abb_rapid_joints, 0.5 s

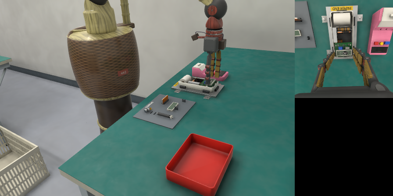R joints -22 30 36 80 0 34 1, 586 226 69, -1 -1 -100, -36 93 0, 68. Torso joints 295. Base. Camera 1178 -499 482, -74 48 -48, 58 81 -9
MoveAbsJ [-22.1,30.4,35.7,80.4,-0.1,34.0,1.3], vmax, fine, tool0;
g_MoveTo 68.5;
Set_torso [294.6];
Set_base [0.0,0.0,0.0];

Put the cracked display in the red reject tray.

MoveAbsJ [-22.1,30.8,36.0,80.2,-0.1,33.2,1.3], vmax, fine, tool0;
Set_base [0.1,0.0,0.0];
